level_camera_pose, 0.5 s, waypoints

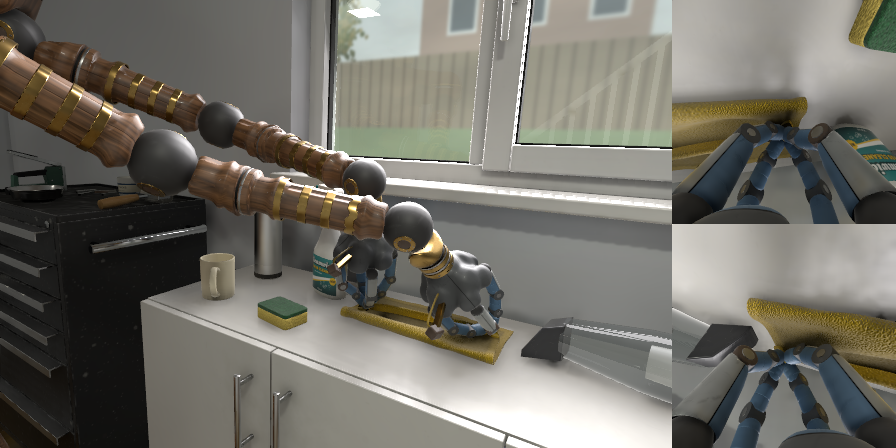R 299 331 748, 63 71 31, -23 -21 95, 2, tips 0 -11 177, 13 0 176, -2 10 178, -9 -1 178. L 77 334 870, 8 94 33, -98 13 -14, 2, tips 0 8 177, 11 1 178, -1 -13 178, -13 2 177. Camera 1172, 1 19 98, 100 -3 0
R575583437563571531477479595002t500500500i500500500m500500500r500500500 L519584468508594533402513486002t500500500i500500500m500500500r500500500

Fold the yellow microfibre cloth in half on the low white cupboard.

R578582439564571531477479595013t500489501i509500502m502511500r487501500 L520584470507594533402513486014t500514501i511499500m501492500r491498501
